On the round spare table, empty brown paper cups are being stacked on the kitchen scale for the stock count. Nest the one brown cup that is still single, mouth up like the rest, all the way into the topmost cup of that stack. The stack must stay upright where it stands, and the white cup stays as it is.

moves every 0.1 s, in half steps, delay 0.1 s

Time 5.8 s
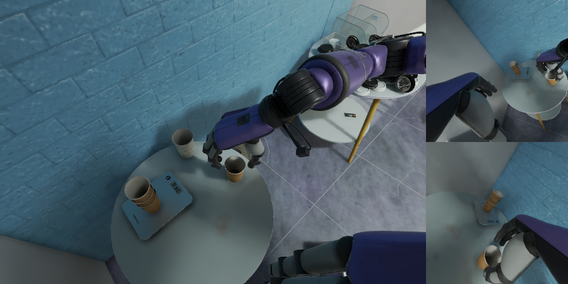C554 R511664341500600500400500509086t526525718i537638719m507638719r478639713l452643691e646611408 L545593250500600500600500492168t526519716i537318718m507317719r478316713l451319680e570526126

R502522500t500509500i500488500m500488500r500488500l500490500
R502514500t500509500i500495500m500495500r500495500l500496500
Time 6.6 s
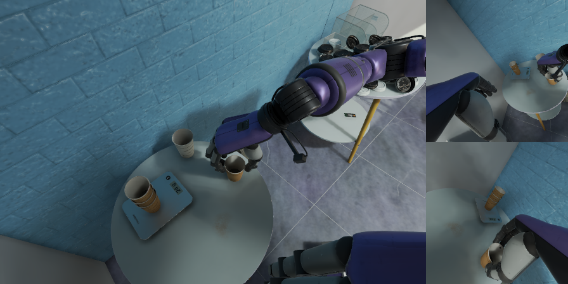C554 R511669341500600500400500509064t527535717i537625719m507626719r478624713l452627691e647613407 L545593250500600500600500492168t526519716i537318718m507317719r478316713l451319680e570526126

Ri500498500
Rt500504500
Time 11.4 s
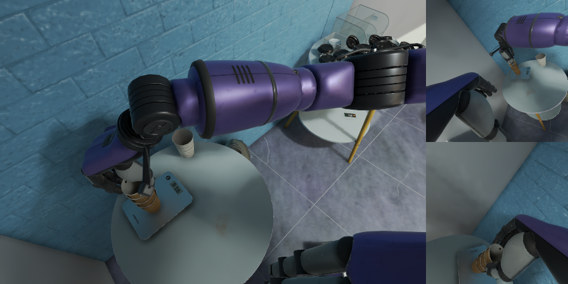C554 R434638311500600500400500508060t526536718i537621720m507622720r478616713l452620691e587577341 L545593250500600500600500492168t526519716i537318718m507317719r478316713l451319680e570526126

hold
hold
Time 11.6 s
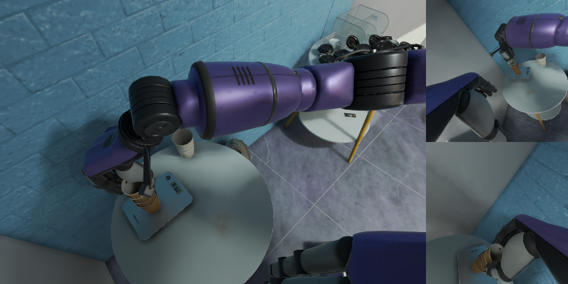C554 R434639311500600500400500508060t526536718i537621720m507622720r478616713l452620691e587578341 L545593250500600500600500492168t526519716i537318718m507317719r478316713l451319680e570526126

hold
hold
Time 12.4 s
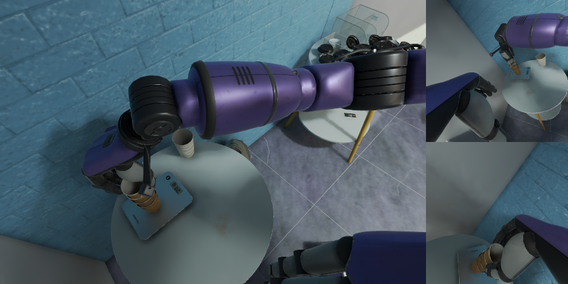C554 R434639311500600500400500508066t526533718i537624720m507626720r478620713l452623691e587578341 L545593250500600500600500492168t526519716i537318718m507317719r478316713l451319680e570526126

Rt500489500i500516500m500515500r500521500l501518499
Rt500493499m500511499l500515499
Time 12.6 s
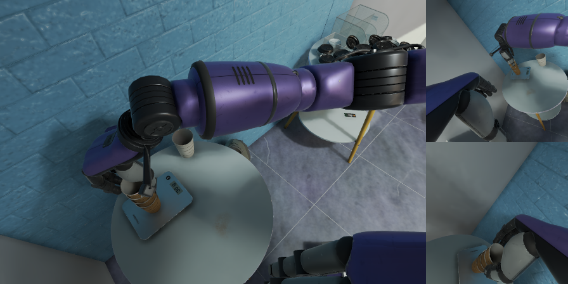C554 R434639311500600500400500508079t526527718i537632720m507633720r478629713l452634692e587578341 L545593250500600500600500492168t526519716i537318718m507317719r478316713l451319680e570526126

Rr500508500l499507500
Rl499504500
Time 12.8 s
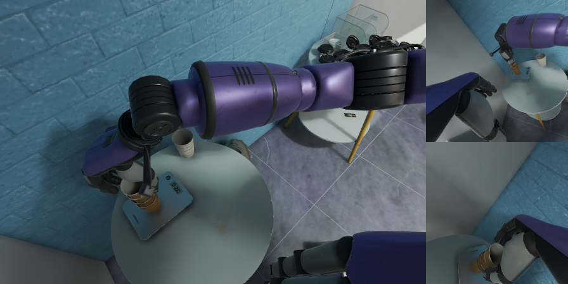C554 R434639311500600500400500508092t526522718i537640720m507641719r478641713l452643691e587578341 L545593250500600500600500492168t526519716i537318718m507317719r478316713l451319680e570526126

hold
R504494501
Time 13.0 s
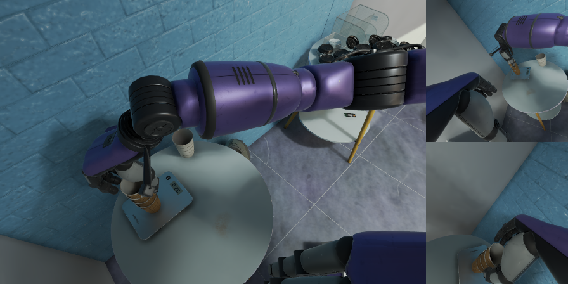C554 R434639311500600500400500508092t526522717i537641720m507641719r478642713l452645691e587578341 L545593250500600500600500492168t526519716i537318718m507317719r478316713l451319680e570526126

R504482501
R504466499
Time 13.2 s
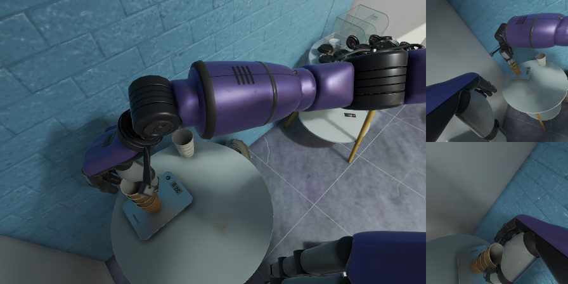C554 R434638311500600500400500508092t526522717i537641720m507641719r478642713l452646691e587577341 L545593250500600500600500492168t526519716i537318718m507317719r478316713l451319680e570526126

R506444499e483448467
R508424498
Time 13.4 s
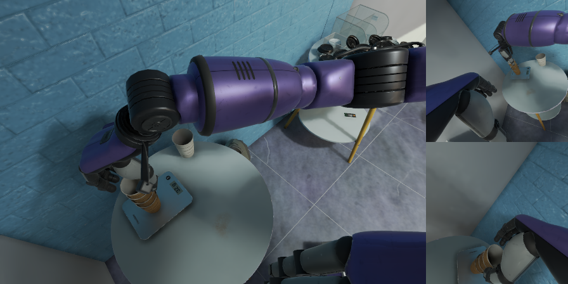C554 R434635311500600500400500508092t526522717i537641720m507641719r478642713l452646691e587576341 L545593250500600500600500492168t526519716i537318718m507317719r478316713l451319680e570526126

R515408501
R522402499
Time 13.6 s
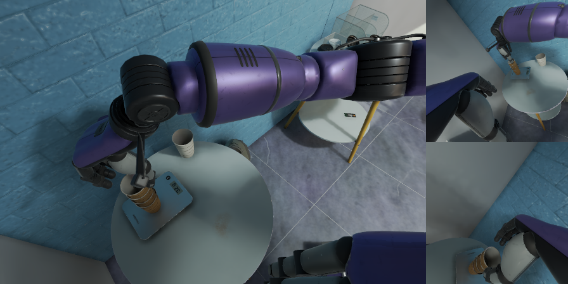C554 R435626311499600501400499509092t526522717i537641720m507641719r478642713l452646691e587573343 L545593250500600500600500492168t526519716i537318718m507317719r478316713l451319680e570526126

R534414497
R542428497
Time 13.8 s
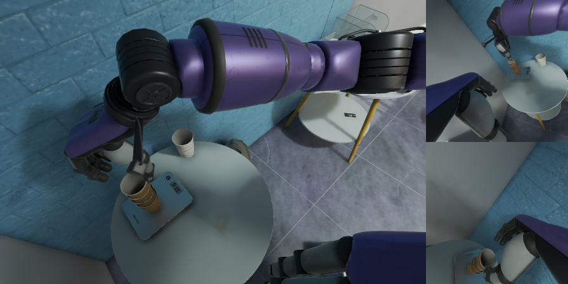C554 R437616311498600501400498509092t526522717i537641720m507641719r478642713l452646691e587570346 L545593250500600500600500492168t526519716i537318718m507317719r478316713l451319680e570526126

R540452496
R530470498
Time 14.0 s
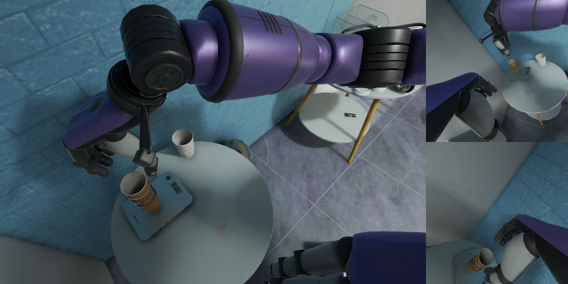C554 R442610311497600501400497509092t526522717i537641720m507641719r478642713l452646691e588571351 L545593250500600500600500492168t526519716i537318718m507317719r478316713l451319680e570526126

R515486495
R506496501
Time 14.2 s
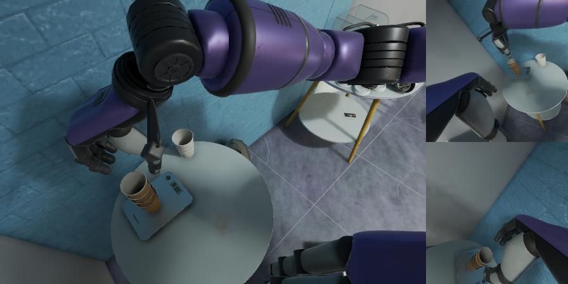C554 R445607310497600501400497509092t526522717i537641720m507641719r478642713l452646691e589571353 L545593250500600500600500492168t526519716i537318718m507317719r478316713l451319680e570526126

hold
hold
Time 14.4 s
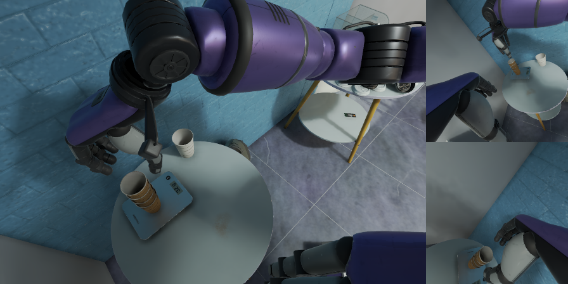C554 R445607311500600500400500508092t526522717i537641720m507641719r478642713l452646691e589570353 L545593250500600500600500492168t526519716i537318718m507317719r478316713l451319680e570526126

hold
hold
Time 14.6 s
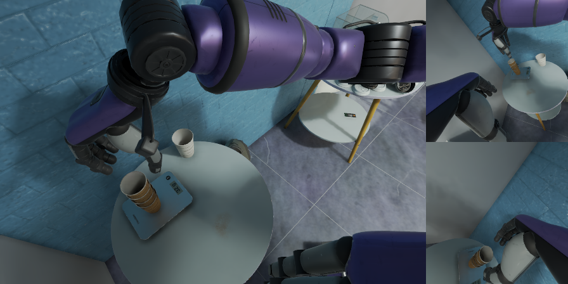C554 R445607311501600500400501508092t526522717i537641720m507641719r478642713l452646691e588569352 L545593250500600500600500492168t526519716i537318718m507317719r478316713l451319680e570526126

hold
hold
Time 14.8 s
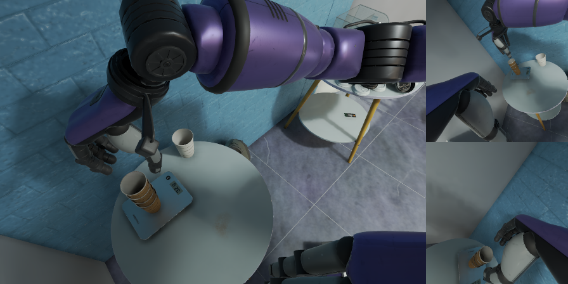C554 R445607310500600500400500508092t526522717i537641720m507641719r478642713l452646691e588569352 L545593250500600500600500492168t526519716i537318718m507317719r478316713l451319680e570526126

hold
hold
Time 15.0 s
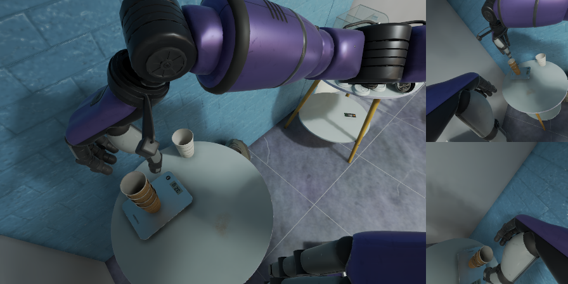C554 R445607311500600500400500508092t526522717i537641720m507641719r478642713l452646691e589569352 L545593250500600500600500492168t526519716i537318718m507317719r478316713l451319680e570526126

hold
hold
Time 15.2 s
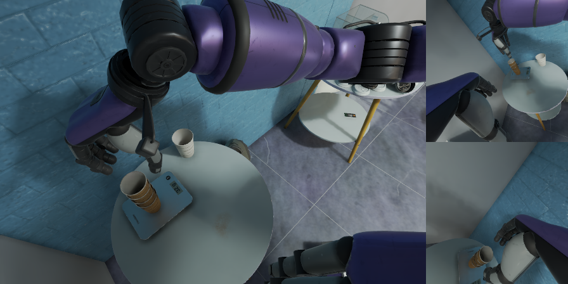C554 R445607311500600500400500508092t526522717i537641720m507641719r478642713l452646691e589569352 L545593250500600500600500492168t526519716i537318718m507317719r478316713l451319680e570526126

hold
hold
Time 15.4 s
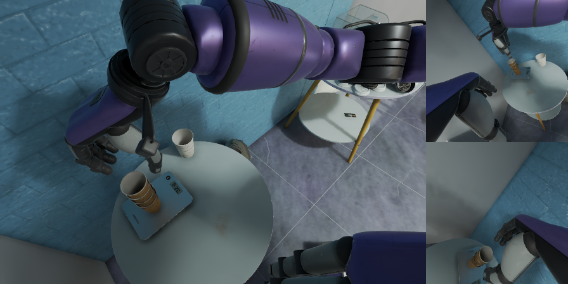C554 R445607311500600500400500508092t526522717i537641720m507641719r478642713l452646691e589569352 L545593250500600500600500492168t526519716i537318718m507317719r478316713l451319680e570526126

hold
hold
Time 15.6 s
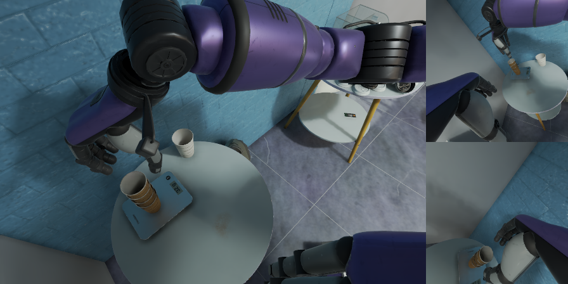C554 R445607311500600500400500508092t526522717i537641720m507641719r478642713l452646691e589569352 L545593250500600500600500492168t526519716i537318718m507317719r478316713l451319680e570526126

hold
